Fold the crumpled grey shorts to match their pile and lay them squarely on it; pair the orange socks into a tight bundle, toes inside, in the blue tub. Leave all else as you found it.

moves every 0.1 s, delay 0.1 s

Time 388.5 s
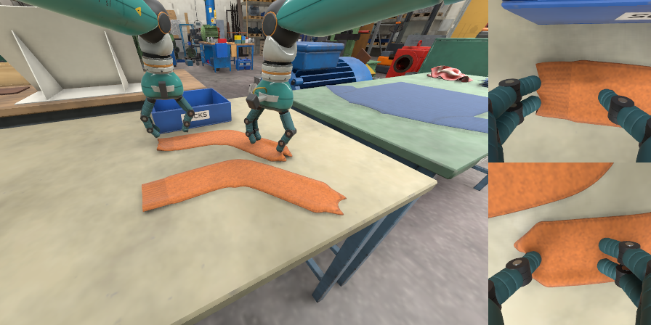C536 R520558348498600501421498561056t500463646i512537647m488536646e563480288 L453553362489599508592507539057t500538645i512464646m488463647e441479287 E500536

L504498495504500501500
L503499495503500501500
L503499495502500500500
L502499497
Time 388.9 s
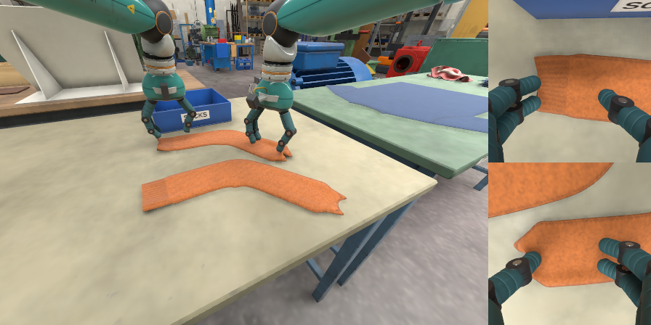C536 R520557348498600501421498561056t500463646i512537647m488536646e563480288 L455552360488598513592506539057t500538645i512464646m488463647e433476287 E500536

L501499498
hold
L500500500
hold
hold
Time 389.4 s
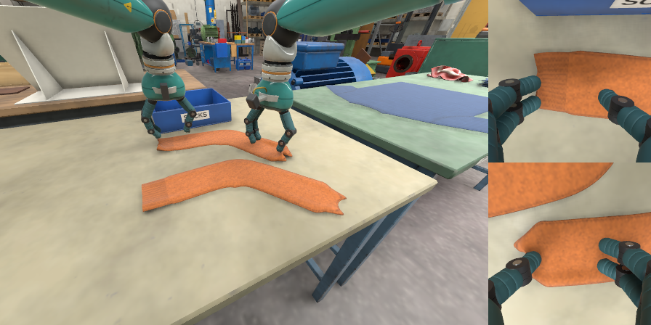C536 R520557348498600501421498561056t500463646i512537647m488536646e563480288 L455552359488598513592506539057t500538645i512464646m488463647e431476286 E500536

R499502501 L500505501
R498503502 L500509501499501499500
R498504502 L500512502498501498500
R498503503 L500511503498500499500
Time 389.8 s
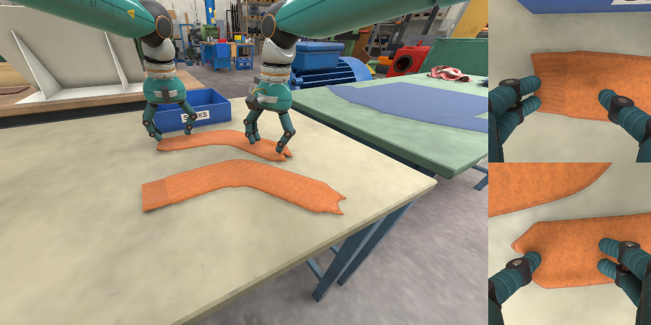C536 R520558349498600501421498561056t500463646i512537647m488536646e561481288 L455555360489599512592505538057t500538645i512464646m488463647e432477286 E500536

R499505502 L500509501
R499505500 L501506500
R500505500 L500505500
R500505500 L500505500
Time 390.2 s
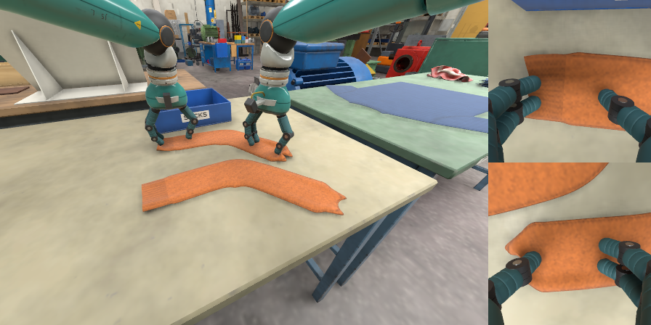C536 R519560349498600501421498561056t500463646i512537647m488536646e559482288 L455558360489599511592506539057t500538645i512464646m488463647e435480286 E500536

L500503500
hold
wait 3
R500502500t500500499 L500503500
R499504500 L500504500
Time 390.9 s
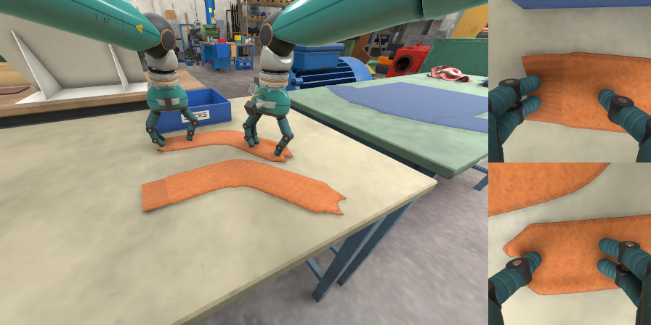C536 R519561350498600501421498561056t500463646i512537647m488536646e559483288 L455559360490599511592505539057t500537645i512464646m488463647e436481286 E500536

R499504501t500507499i500495499m500495500 L500504500t500493499i500506500m500506499
R498503501t500514498i500489498m500490499 L501504500t500484497i500512498m500513497
R498503502500499500500t500525494i500481496m500482496 Lt500474493i500520496m500521495
R498502502t500531489i500475493m500475493 L501503501t500470490i500524494m500524494
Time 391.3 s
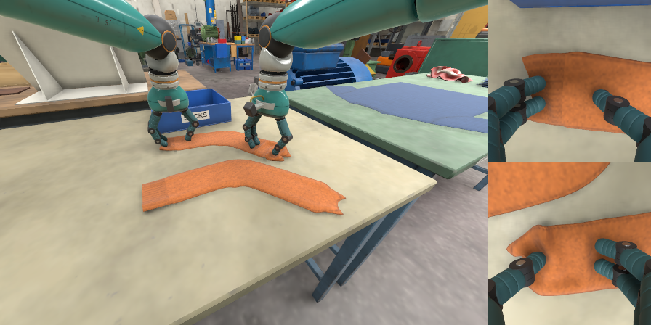C536 R519562350498600501421498561042t500471644i512530646m488531646e557483288 L456560360490599511592505539040t500528643i512471645m488471645e436482287 E500536

R498501502t500522493i500481495m500480495 Lt500480494
R499500502t500510498i500489498m500488498 L502499501t500492498i500509498m500509499
Rt500496504i500501502m500500502 L502499501501500500500t500504504i500499502m500499502
R499500501t500486507i500509504m500509504 L502500501t500512506i500491504m500492504
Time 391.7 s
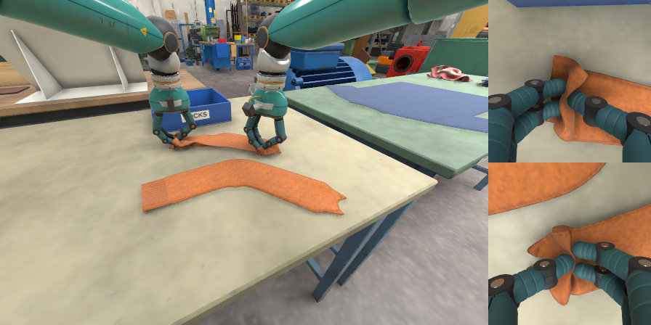C536 R518562350498600501420498561000t500495637i512511641m488511641e555484287 L456560361489599511592505539001t500507638i512489641m488488642e438482287 E500536

R498501501t500479508i500515505m500515505 Lt500519507i500485505m500486504
R498501501t500483506i500510504m500511504 L502501500t500515505i500489504m500488504
R499502501t500485504i500506502m500509502 L502502500t500511503m500490503
R499503501t500490503i500500501m500503501 L502503501500500501500t500504502i500500501m500496502
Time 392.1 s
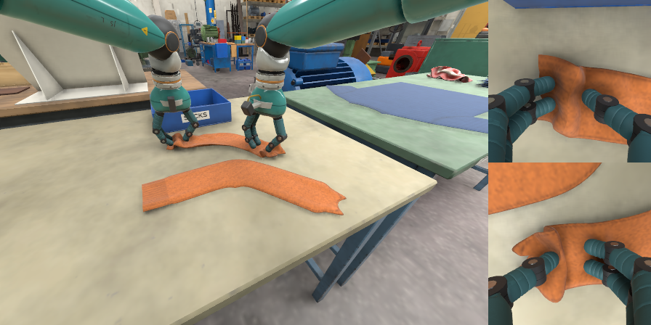C536 R517561351498600501420498561026t500480644i512523646m488523646e553484287 L457560361490599512592505539028t500522644i512477647m488477646e438482287 E500536

R499504501t500492503i500499500m500501501 L502503501t500497500i500504499m500503500
R499504501t500501500i500497499m500496499 Lt500490497i500510497m500509497
R499505501t500513496i500489496m500488496 L502504501t500481493i500516494m500518494
R499505501t500524490i500482493m500480493 L502503501t500475488i500521492m500522492
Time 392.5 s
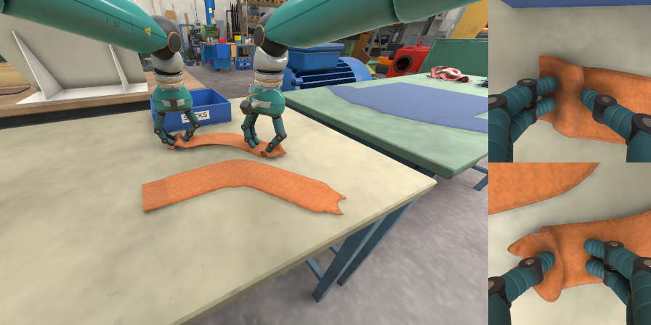C536 R517561351499600501421498561027t500477644i512521646m488522646e551484287 L458560361489599512592506539018t500517643i512482645m488481645e439482287 E500536

R498503502t500527487i500479491m500478491 L502501501501500500500t500479490i500517493m500518494
R498501502t500520490i500483493m500482493 L502500501t500487495i500512496m500511497
R498500502t500513495i500488497m500487496e496500500 L502500501t500490496i500510497m500510498
Re496500500 Lt500489496i500511497m500511497
